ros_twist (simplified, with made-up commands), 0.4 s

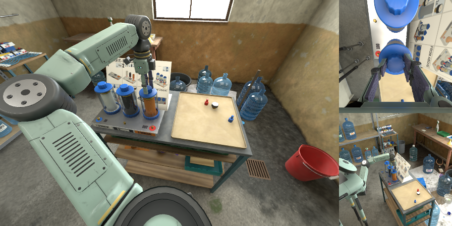R 758 34 222, 0 0 -100, 95 -30 0, 40. Camera 237 -10 556, 70 -9 -70, -12 -99 0

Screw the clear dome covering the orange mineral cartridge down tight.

twist: {linear: {x: 0.002, y: 0.000, z: -0.002}, angular: {x: 0.00, y: 0.00, z: -2.06}}
gripper: {position: 0.034}
